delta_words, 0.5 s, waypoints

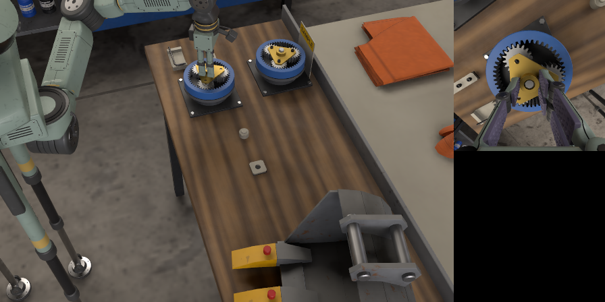R -57 1067 1152, 1 100 -1, -23 -1 -97, 29. Base. Camera 1181, 0 79 62, 100 0 0

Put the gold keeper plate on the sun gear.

R down 7 close 29 B500500500
